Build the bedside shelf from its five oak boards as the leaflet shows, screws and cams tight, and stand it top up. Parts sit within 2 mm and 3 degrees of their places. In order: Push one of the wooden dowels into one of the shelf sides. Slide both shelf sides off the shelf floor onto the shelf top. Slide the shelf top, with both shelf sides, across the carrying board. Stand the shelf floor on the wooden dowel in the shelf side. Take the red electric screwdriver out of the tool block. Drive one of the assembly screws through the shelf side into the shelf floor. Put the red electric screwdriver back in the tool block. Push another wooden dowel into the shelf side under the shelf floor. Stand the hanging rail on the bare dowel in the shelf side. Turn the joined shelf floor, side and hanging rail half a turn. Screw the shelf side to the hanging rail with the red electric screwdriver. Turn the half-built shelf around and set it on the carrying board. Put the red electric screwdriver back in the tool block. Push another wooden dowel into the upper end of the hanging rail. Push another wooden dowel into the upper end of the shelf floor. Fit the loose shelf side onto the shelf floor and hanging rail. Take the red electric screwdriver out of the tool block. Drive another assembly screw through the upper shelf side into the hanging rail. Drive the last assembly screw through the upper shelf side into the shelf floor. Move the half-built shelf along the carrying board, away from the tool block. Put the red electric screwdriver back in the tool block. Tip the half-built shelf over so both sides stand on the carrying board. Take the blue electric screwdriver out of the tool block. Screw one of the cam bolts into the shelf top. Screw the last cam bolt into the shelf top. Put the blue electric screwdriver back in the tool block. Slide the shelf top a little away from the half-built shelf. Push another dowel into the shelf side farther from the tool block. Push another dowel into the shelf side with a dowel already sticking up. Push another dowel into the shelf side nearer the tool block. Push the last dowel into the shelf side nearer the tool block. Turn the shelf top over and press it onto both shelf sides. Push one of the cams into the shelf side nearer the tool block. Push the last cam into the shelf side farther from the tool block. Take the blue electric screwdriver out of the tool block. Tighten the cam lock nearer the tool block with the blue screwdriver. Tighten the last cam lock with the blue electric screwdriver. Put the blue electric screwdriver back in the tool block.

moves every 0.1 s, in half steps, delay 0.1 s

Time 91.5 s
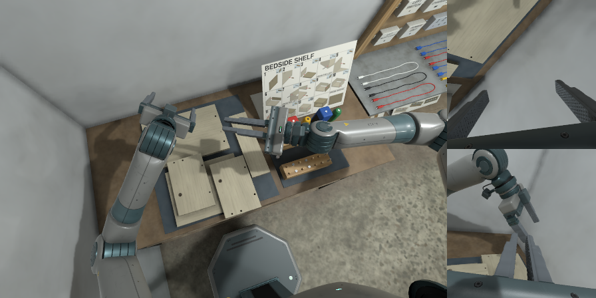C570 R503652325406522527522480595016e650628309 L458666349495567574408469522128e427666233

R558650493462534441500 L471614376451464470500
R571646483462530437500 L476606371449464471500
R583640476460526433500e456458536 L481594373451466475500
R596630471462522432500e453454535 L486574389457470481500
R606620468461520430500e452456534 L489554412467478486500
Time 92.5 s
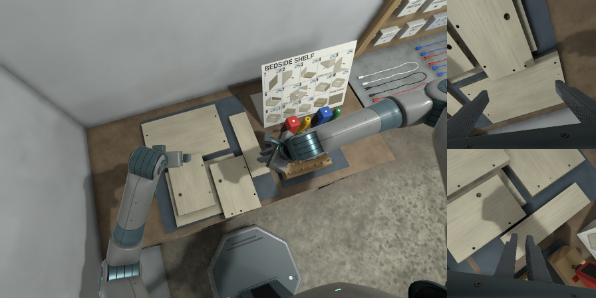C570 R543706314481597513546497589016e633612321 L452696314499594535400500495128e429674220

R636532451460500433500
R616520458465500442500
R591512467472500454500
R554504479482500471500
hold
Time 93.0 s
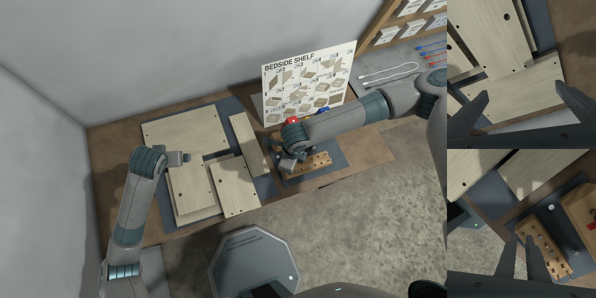C570 R569712306524596488545499589016e628610323 L452696314498594534400500495128e429674221

R507498496
hold
hold
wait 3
R500498496
hold
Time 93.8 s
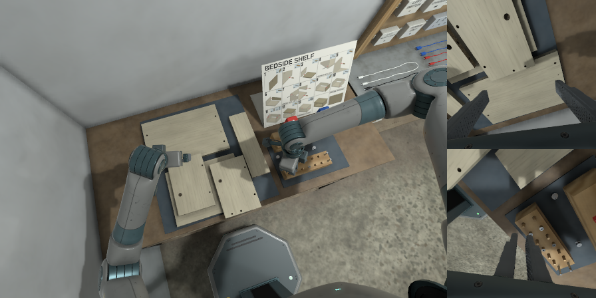C570 R570712305528595486545500589016e627610323 L452696314498594535400500495128e429674221

hold
hold
R503520501
R504540503
R505554502
R504552500502500499500
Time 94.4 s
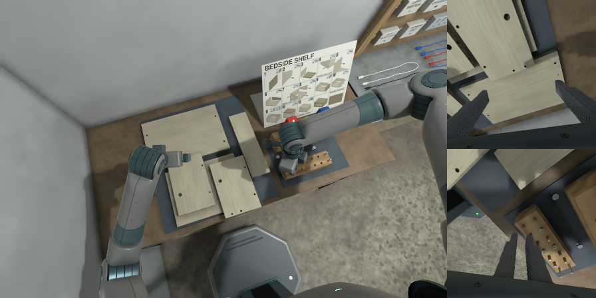C570 R570715305528595486545500589016e627612323 L452696314498594535400500495128e429674221

R502544499
R501534497
R499520498
hold
R502502499
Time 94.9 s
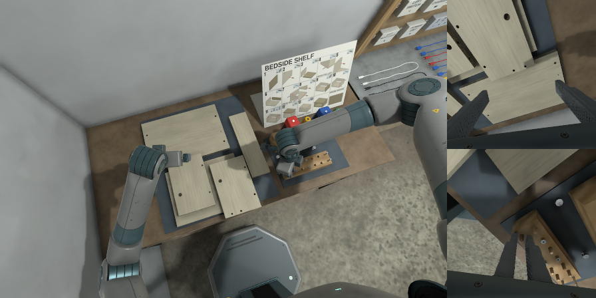C570 R571725305528595486545499589016e625618322 L452696314498594535400500495128e429674221

L501498497
R503498498500500500484
R501498497
hold
hold
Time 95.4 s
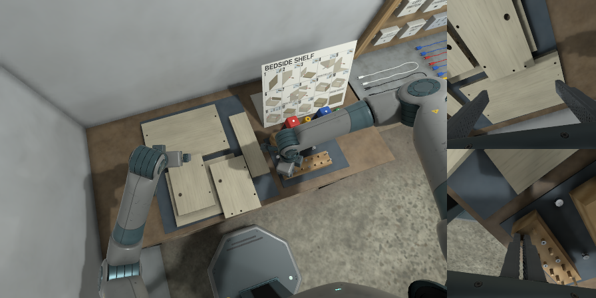C570 R571725305528595486545499589006e625618322 L452696314498594535400500495128e429674220

hold
hold
R501476497
R501450497
R502424499
R497412499501504502500e514442508
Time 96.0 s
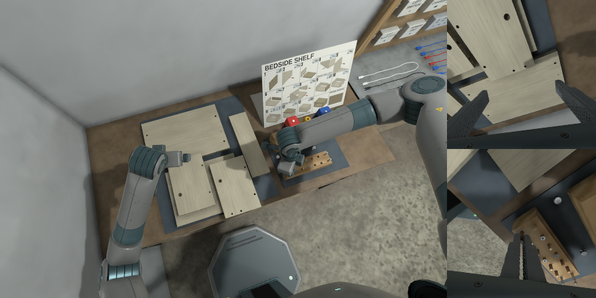C570 R571718305528595487545499589006e627614323 L452696314498594535400500495128e429674220

R478412501503518501500
R452422504505536502500
R426436507507554501500
R410448512510566501500
R400460510511574503500
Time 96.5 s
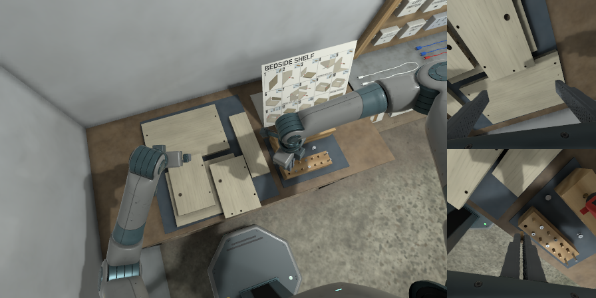C570 R560702307523596484569496572006e623606325 L452696314498594534400500495128e429674220

R397472508509576504500
R397482505506576506500
R397492505504576507500e455514505
R397500505504576507500e454518503
R396506506502574508500e453522501
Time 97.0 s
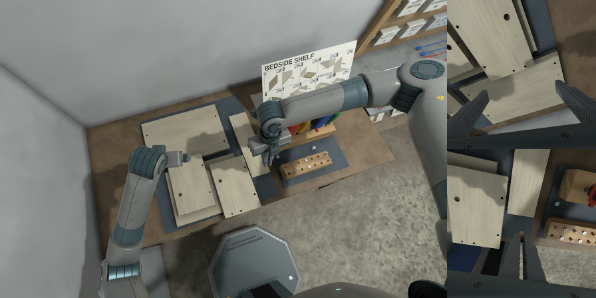C570 R539699309510597479596496528006e615607326 L452696314498594535400500495128e429674220

R396506506499574507500e456526499
R396502506498576508500e453524499
R397500508497576506500e455522498
R397502510496576505500e450524496
R397512512494576506500e446530494
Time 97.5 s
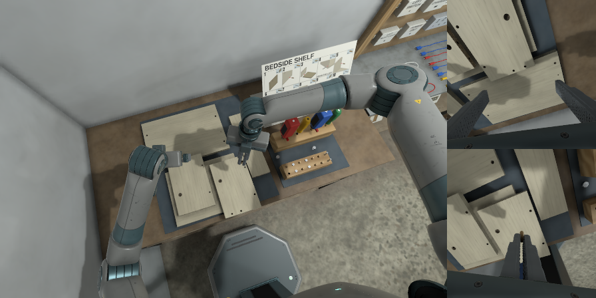C570 R514700310492597477594500466006e602612326 L452696314498594535400500495128e429674220

R396524515494576506500
R396538515496576505500
R395552513496576505500
R397562512497574504500
R401568512498572505500
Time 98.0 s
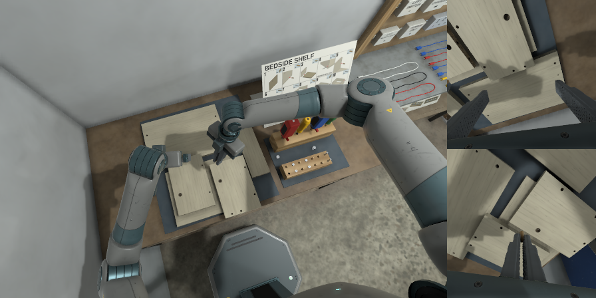C570 R491709314477596481560499420006e588622323 L452696314498594534400500495128e429674220

R415564509500562504500
R435552507500548504500e448538477
R463532503502528503500
hold
hold
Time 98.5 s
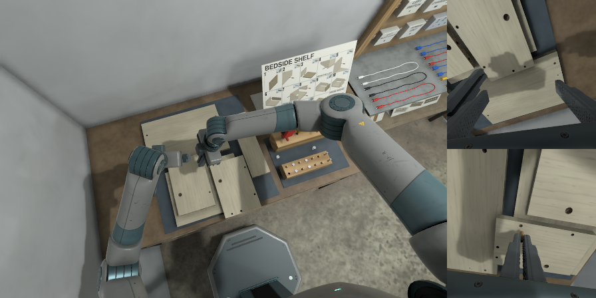C570 R477719315471595490531499405006e578629318 L452696314499594535400500495128e429674220

R504498500500502500500
hold
hold
R505512502
R508524502500498500500
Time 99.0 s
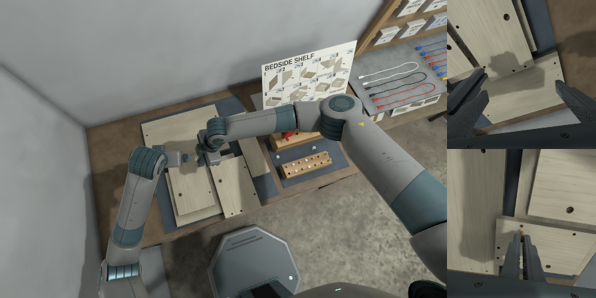C570 R477720315471595490530499405006e578630318 L452696314499594535400500495128e429674220

R508532502
R504528500
R502526499499500498500
R502522499
R501526497501500497500
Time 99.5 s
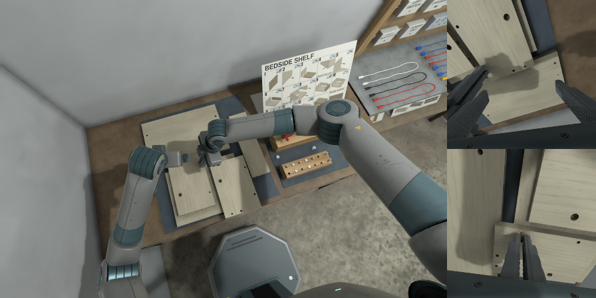C570 R478725316471595489531498405006e578633317 L452696314498594535400500495128e429674220

R501530497
hold
R501524497
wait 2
R503510498500500500500
R503500498500500500510
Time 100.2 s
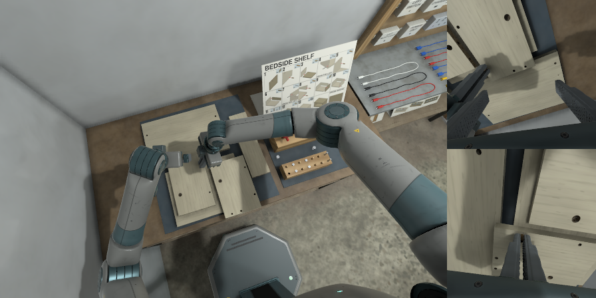C570 R478727316471595489531499405006e577634316 L452696314498594535400500495128e429674220

R503498498
hold
R503494496501500502500
hold
hold
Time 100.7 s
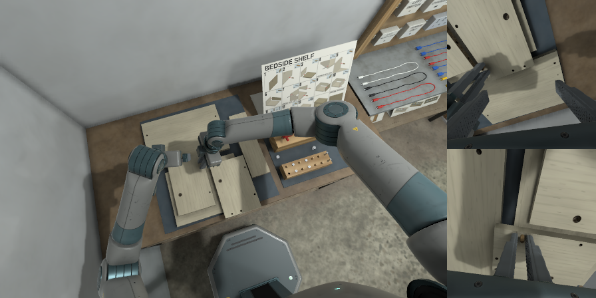C570 R478727316471595489531499405016e577634316 L452696314499594534400500495128e429674220

R503498498
hold
hold
hold
hold
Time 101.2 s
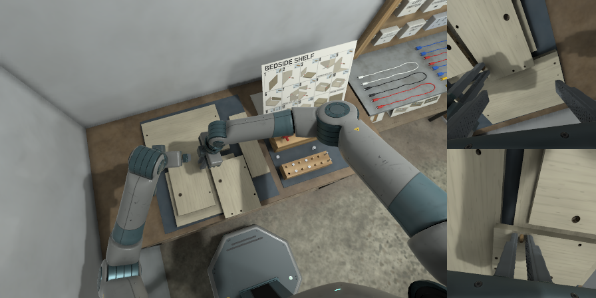C570 R478727316471595490531499405016e578634316 L452696314499594535400500495128e429674220

hold
hold
R504498500
hold
hold
R503496498
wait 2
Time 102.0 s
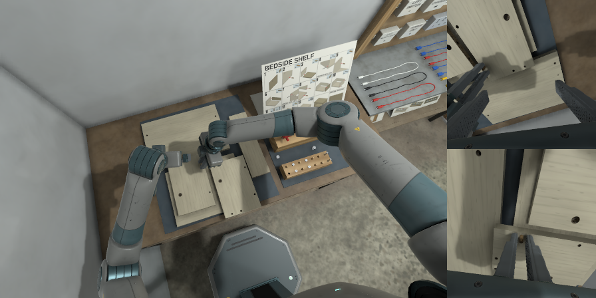C570 R479727316471595490531499405016e578634316 L452696314499594535400500495128e429674220

L504514482503492501472
L506534462504484503500
L513556433506474503500
R503498496 L522568412508470502500
L539574393508470502500
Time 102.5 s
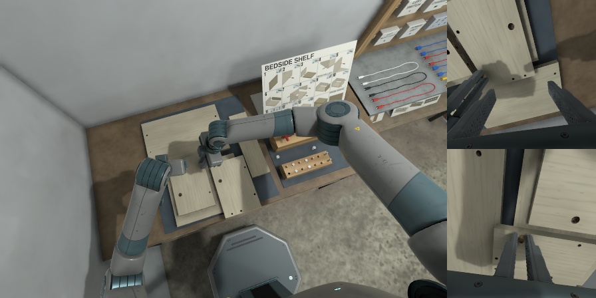C570 R479727316471595490531499405016e578634317 L454704304493593537402500482100e432680208

L554572384504474500500
L570566380497480495500
L575560377490486490500
L571550373481494490500e530518423
L564540372475502493500
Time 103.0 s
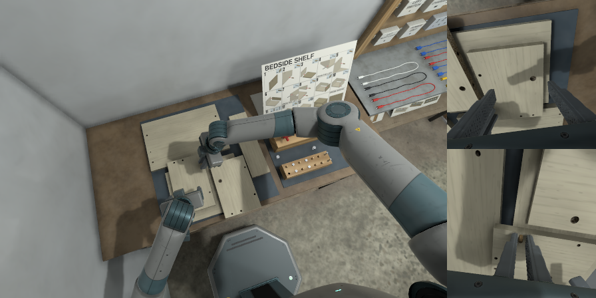C570 R479727316471595490531499405016e578634316 L467719278491594533405503468100e442688184

L550528389475508496500
R502494499 L538520412478508498500
R502474499 L522510446484506500500
R505450497499502498500e506468515
R522432483498514492500e515454522
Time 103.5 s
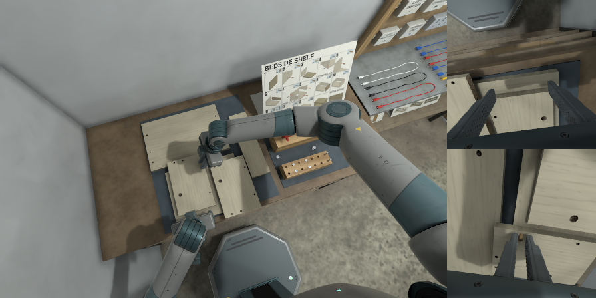C570 R479723316471595490531499405016e579632317 L475723261494598520404500472100e444689177

R542426465496528484500e518448524
R563434441493546476500e521454520
R579444428492560470540
R586456420490568469540
R587468419491572471540
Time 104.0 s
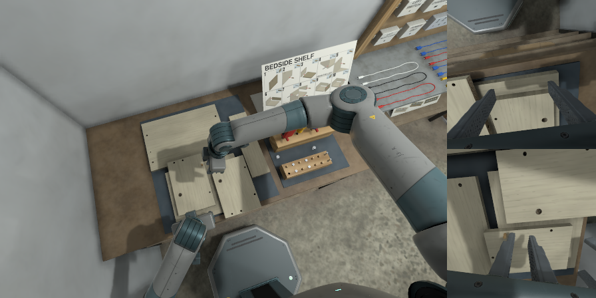C570 R491710304484598493496493400056e584623322 L475723261494598520404500472100e444689178

R586480417491574475540
R589490413491576480534
R592498407495578482500e535524496
R595506400498578485500e537534493
R593520392506576490500
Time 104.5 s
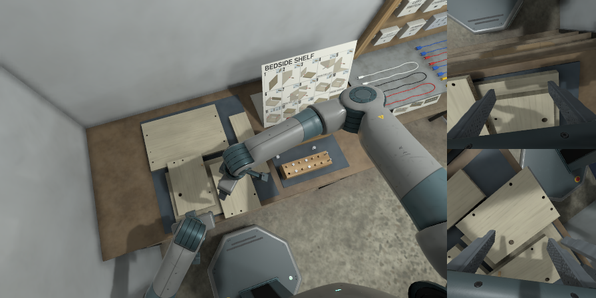C570 R511708286495600495441493419100e591626322 L475723261494598519404500472100e444689178

R587538389513574495500
R568556393522572502500
R547564400526568506500
R527560418526558510500
R513550438524546510500
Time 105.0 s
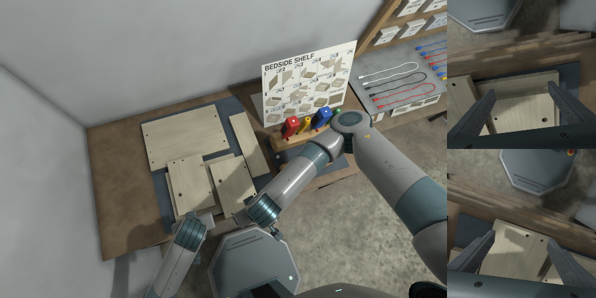C570 R525719264495599513408500460100e591648311 L475723261494598519404500472100e444689178

R506530462516528507500
hold
R503502496
hold
hold
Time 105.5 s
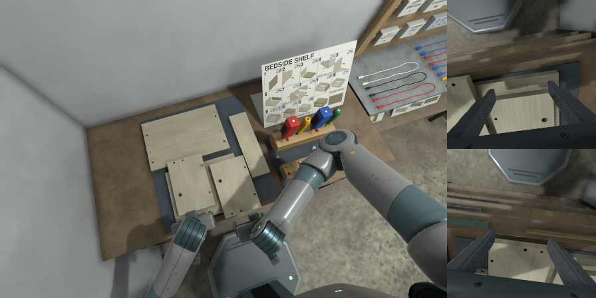C570 R525723260494598520404500472100e589656306 L475723262494598519404500472100e444689178

hold
hold
hold
L503500498
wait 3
L501518502
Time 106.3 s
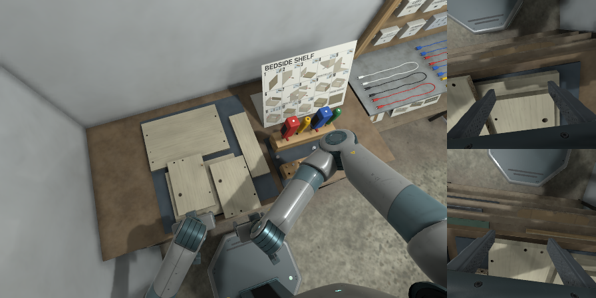C570 R525723260494598520404500471100e589656306 L475723261494598519404500472100e444689178

L499538507503500501500
L495548516
L493540525
L490524535
L488510544
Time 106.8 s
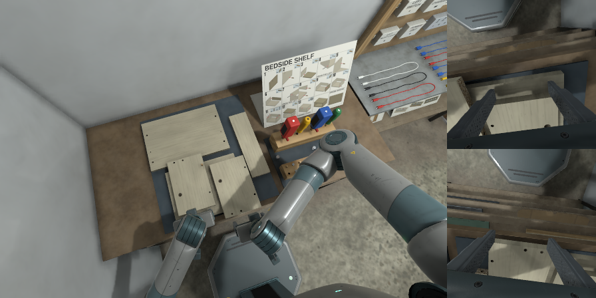C570 R525723259494598520404500471100e589656306 L474731266494598520404500472100e445689178

L482500561
L473498579
L469496591
L466498595500498500500
L466496595
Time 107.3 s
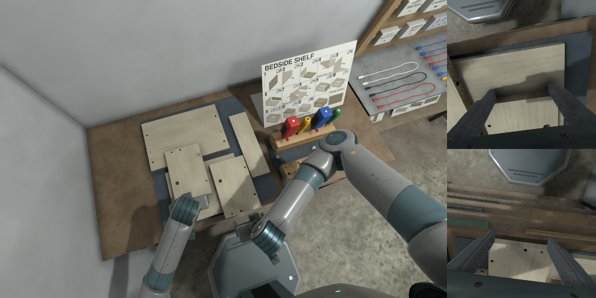C570 R525723260494598520404500471100e589656306 L468732282494598520404500472100e444689192

R502502499 L466496595
R502520503e505498502 L466496595
R501540511e512502500 L466496595
R497548520500498500500 L466496595
R493542529 L467498592503498501500
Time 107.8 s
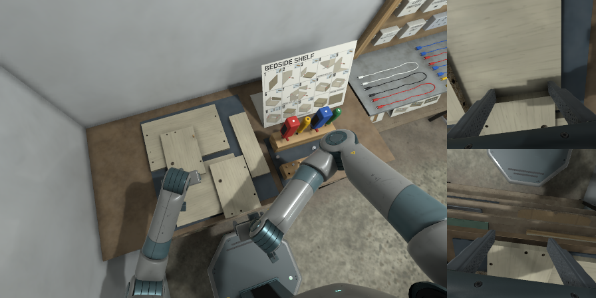C570 R525729261494598520404500471100e590656306 L460732303494598519404500472100e443686210

R489526538 L470496581
R485510547 L477498566
R475502562e506468522 L485496543
R466500581e500460528
R460498596
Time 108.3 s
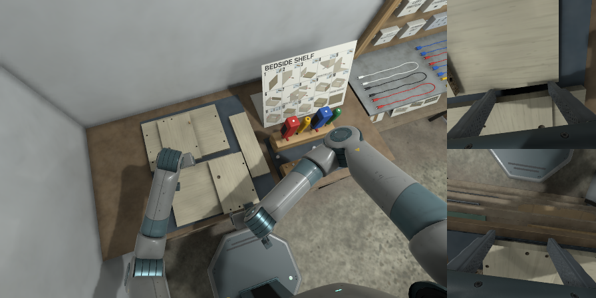C570 R521732273494598519405500470100e592652309 L455732316494598520404500471100e444682221

R457498600
R457496600
R459496599e488464520
R457496600e484462520
R456498598
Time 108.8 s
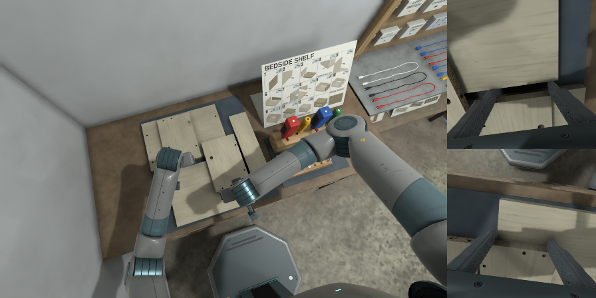C570 R511732294494598519404500470100e590644313 L455732316494598520404500471100e444683220

R456498598
R459496594
R463496585
R470496570e478482506
R482498545
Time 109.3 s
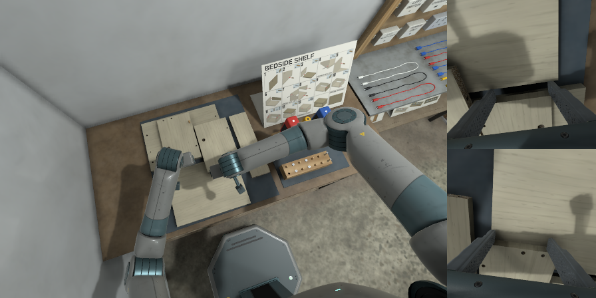C570 R502732314494598519404500471100e585640315 L455732316494598520404500471100e444683220

hold
hold
hold
hold
hold
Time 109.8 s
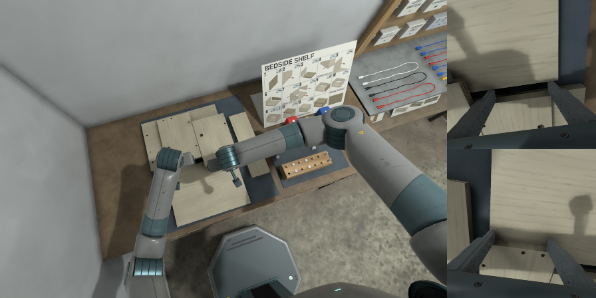C570 R501732317494598520404500471100e585639316 L455732316494598521404500471100e444682220

hold
R501500497
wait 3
L503474494
L505450488
L506432483
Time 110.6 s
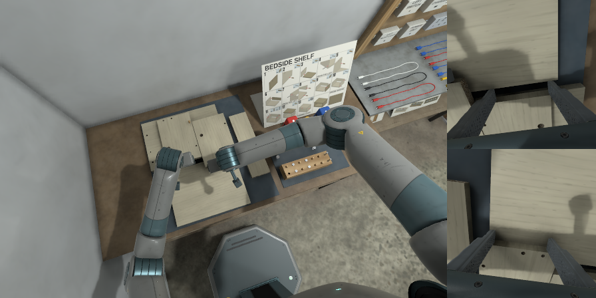C570 R501732317494598520404500471100e585639315 L455728316494598521404500471100e443682220

R501494497 L505432481
R503474494 L504452486
R505450488
R507434484 L503492498
R507434484 L503494501
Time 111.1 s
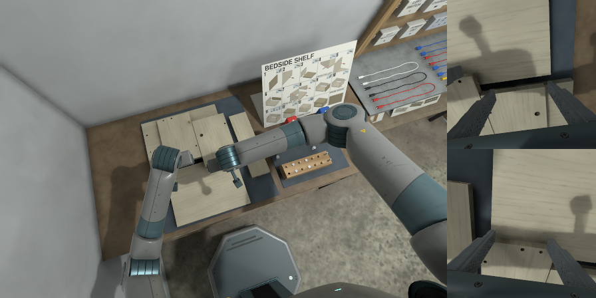C570 R501726315494598520404500470100e586636317 L456719313494598521404500471100e442681221

R505452488 L493478513506498503500
R503474494 L484454529517496506500
L471424551532492512500
L462398567541490516500
L458376576548492521500e474478519
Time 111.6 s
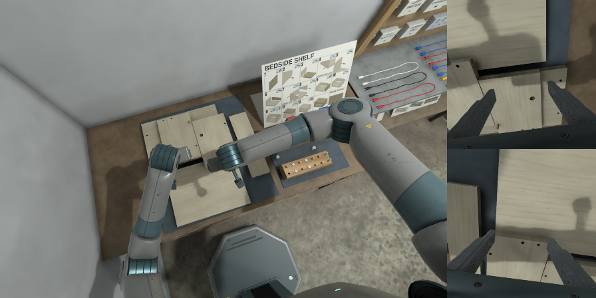C570 R502720314494598520404500471100e586634318 L451708321487593535406499467100e440680222

Re495494503 L457362579550494524500
L460354575553496525500
L462350574555498524500
L464348571557502523500
L462346567557504520500
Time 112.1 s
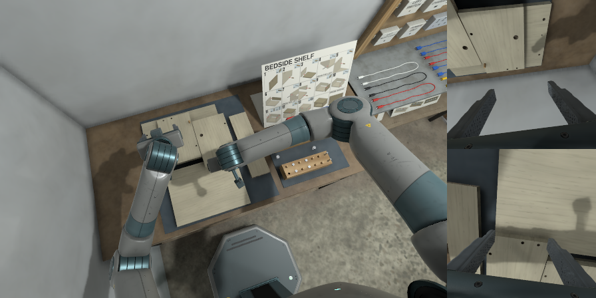C570 R502720314494598520404500471100e586633319 L442677338471569567407496463100e434675226

L465350564555508517500
L468358557553510512500e469478499
L474380547544510509500e471480498
L482408533533508506500
L492446518521506504500
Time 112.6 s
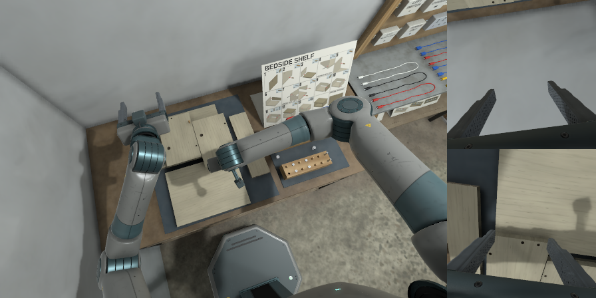C570 R502720314494598520404500471100e586633319 L435649350470538587405499468100e428671226

L498472508
hold
hold
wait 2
R503498498 L505498497 B500501500
R508498498 L509498500 B500503500
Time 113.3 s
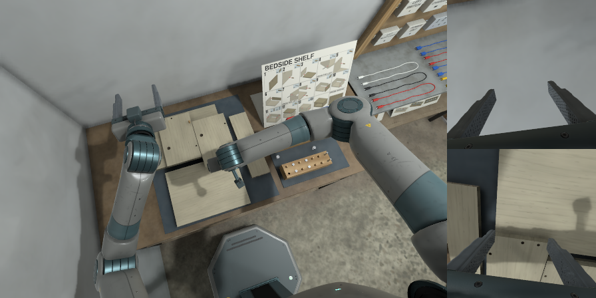C570 R502720314494598520404500471100e586633319 L434646351471534590405500469100e427671225

R513498499 L513498499 B501505500
R516498500 L516498500 B501506500
R522498502 L522498502 B502508500
R527500503 L526498501 B502510500
R531500503 L531498501 B502512500
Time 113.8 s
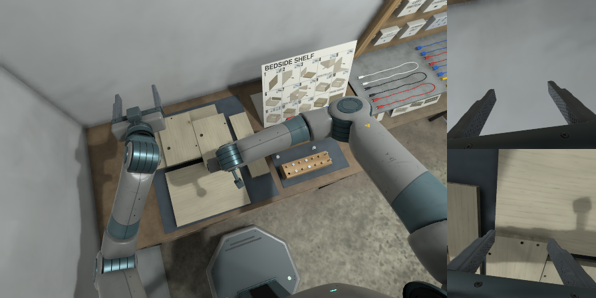C570 R502720314494598520404500471100e586633319 L434646351471534590405500469100e426671227

R531498503 L533498502 B502513501
R535496501 L536496503 B502514501
R537498504 L539496503 B502515500
R539498503 L541498504 B502515500
R541500504 L541498504 B503516500
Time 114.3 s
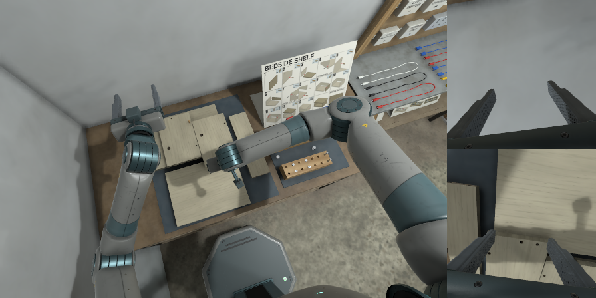C570 R501720314494598520404500470100e586632318 L434646351471534589405500469100e424673229

R541498504e534490504 L544498505 B503516500
R541500504 L541498504 B503516500
R540498505 L541498504 B502515501
R540498502 L540498502 B502515501
R540498502 L540496502e520500519 B502515500
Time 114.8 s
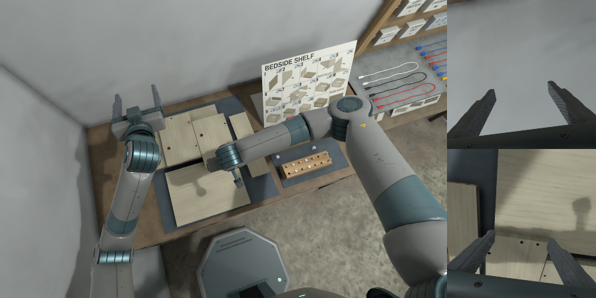C570 R501720314494598520405500470100e585631318 L434646351471534589405500469100e422675231

R538498502 L536498503e517498518 B502514500
R531500503 L531498503e516498516 B502512500
R529498502 L529500502e520502514 B502511500
R526498501 L527498503e519502513 B502509500
R523498501 L522498502 B501507500
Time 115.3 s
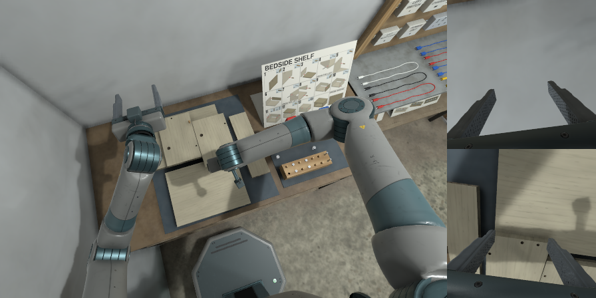C570 R502720314494598520405500470100e586630317 L434646351471534589405500469100e419675233

R517498502 L518496499 B501506500
R513498499 L515496498 B501504500
L508496498500502500500 B500502500
hold
hold
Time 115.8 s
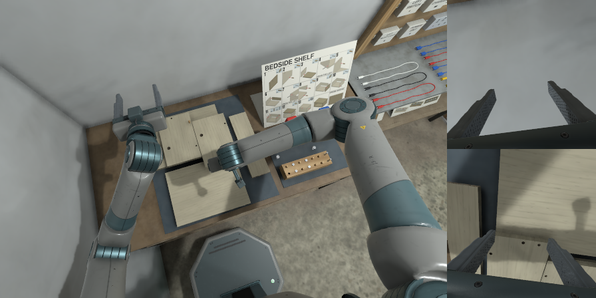C570 R502720314494598520405500470100e586630316 L435646352471534590405500470100e419675234

hold
hold
hold
L501500497
R501496497e499502503 L501504497e501506502
Re500506504 L501512497e501514502
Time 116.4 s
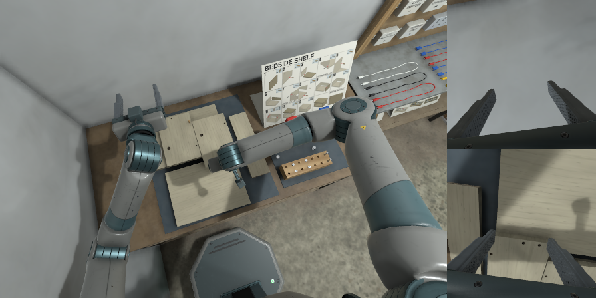C570 R502720314494598520405500470100e586630316 L435646352472534590405500470100e419675234

Re500510504 L501520497e499522503
Re501514506 L501528497e499528503
Re502516508 L501534497e499534503
Re502518508 L501540497e499542503
R499496498e500520509 L501542497e501546502
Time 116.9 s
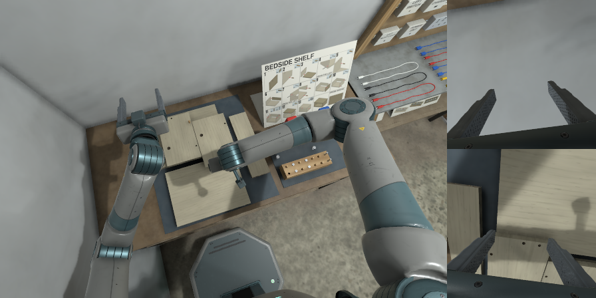C570 R502720314493598520405500470100e587633317 L435653352472534590405500470100e419682234

Re500520509 L501546497e501548502
Re500520509 L499548498e501548502
Re500520509 L499548498e501550502
Re500522509 L501548497e499550503
Re499520507 L501544497e499546503
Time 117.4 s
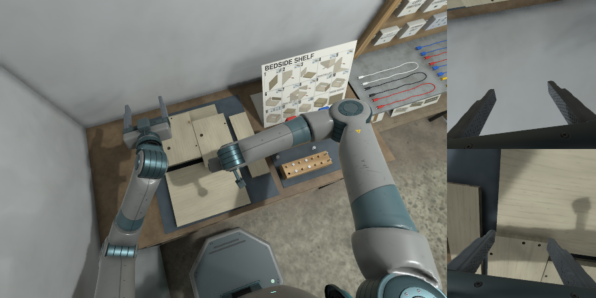C570 R502719314493598520405500470100e588637319 L435664352472534590405500470100e419693234

Re501520506 L501540497e499542503
R501500497e500516504 L501534497e499536503
Re500514504 L501528497e501530502
Re499510503 L501520497e501522502
R502500499 L499512498e501514502
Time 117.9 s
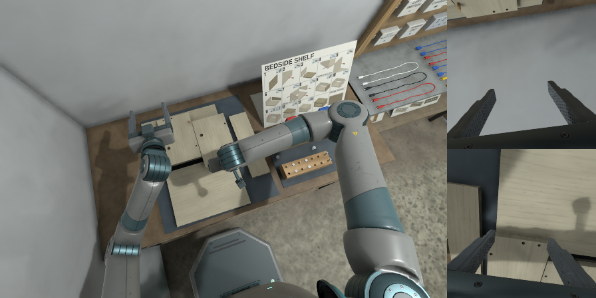C570 R502720313493598520405500470100e588641320 L435672352472534590405500470100e419701234

L501506497
hold
hold
hold
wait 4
R497498495501498502460 L500502500500500500528
